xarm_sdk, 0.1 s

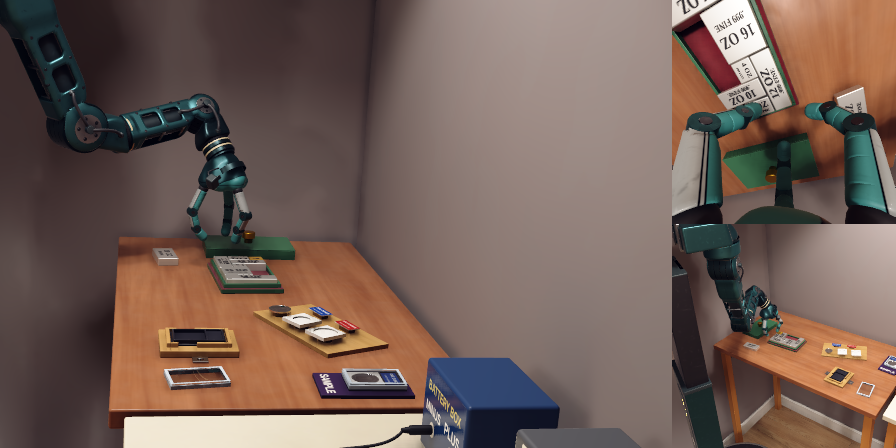R 378 302 933, 1 0 -100, -92 38 -1, 58, tips 0 -38 152, 32 18 152, -32 18 152. Base. Camera 1061 -1528 1393, -23 95 -21, 96 25 7
arm.set_servo_cartesian([378.2, 301.9, 933.4, -179.5, 0.5, -112.5])
arm.set_gripper_position(333)
arm.move_thumb(0.0, -38.2, 152.4)
arm.move_index(31.8, 18.3, 152.2)
arm.move_middle(-31.9, 18.4, 152.3)
base.move(0.0, 0.0, 0.0)

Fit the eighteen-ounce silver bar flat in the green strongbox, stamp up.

arm.set_servo_cartesian([323.5, 303.7, 934.6, -179.9, 0.2, -101.1])
arm.set_gripper_position(481)
arm.move_thumb(0.0, -50.2, 152.4)
arm.move_index(44.2, 24.8, 152.2)
arm.move_middle(-43.6, 25.1, 152.3)
base.move(0.1, 0.0, 0.0)
